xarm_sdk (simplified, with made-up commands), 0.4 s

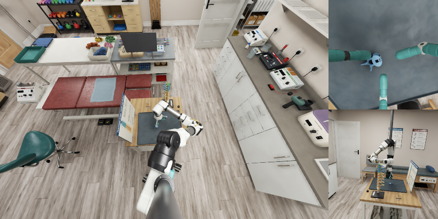R 212 -483 882, 0 -3 -100, -90 44 -1, 47, tips 0 -30 167, 26 15 168, -26 15 168. Base. Head -69 61. Camera -7 -72 2030, 17 -44 -88, -94 -35 0
arm.set_servo_cartesian([212.5, -483.3, 882.5, -179.3, -1.5, -116.1])
arm.set_gripper_position(227)
arm.move_thumb(0.0, -29.7, 167.3)
arm.move_index(25.9, 14.8, 167.8)
arm.move_middle(-25.8, 15.0, 167.9)
base.move(0.0, 0.0, 0.0)
head.move(-69.2, 61.4)

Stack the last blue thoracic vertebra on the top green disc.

arm.set_servo_cartesian([228.9, -442.5, 831.9, -180.0, -0.2, -124.4])
arm.move_thumb(0.0, -29.8, 167.2)
arm.move_index(25.9, 14.5, 167.6)
arm.move_middle(-25.9, 15.0, 167.9)
base.move(0.1, 0.0, 0.0)
